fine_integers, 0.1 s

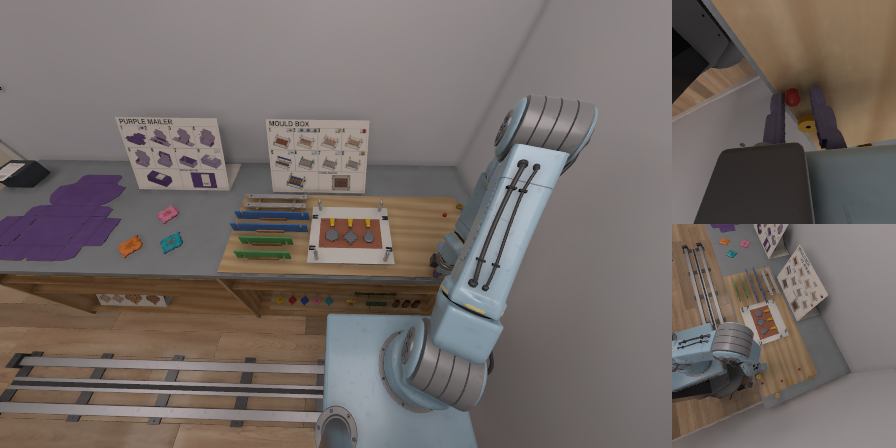R 340 -150 26, 0 0 -100, 97 -26 0, 26. Base. Head 1 54. Camera 14 186 742, 59 1 -80, 2 -100 0
34019,-14958,2634,-24936,-19065,-45,2592,0,0,0,226,9344

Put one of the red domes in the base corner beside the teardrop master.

34063,-14969,2501,-24952,-19072,-45,2592,2,14,0,223,9344
